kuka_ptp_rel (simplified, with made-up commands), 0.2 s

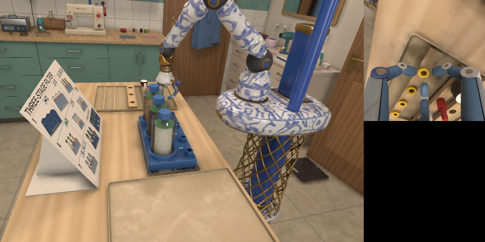R joints -4 41 -38 116 42 38 -60, 429 -187 35, 0 0 -100, 100 -5 0, 34, tips 0 -25 133, 22 13 132, -21 13 132. Torso joints 591. Base. Camera 694 920 552, -28 -83 -49, -96 27 9

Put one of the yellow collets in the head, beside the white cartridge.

PTP_REL {A1 0.81, A2 0.76, A3 1.03, A4 0.11, A5 0.81, A6 -1.04, A7 -0.74}
GRIP(34.4)
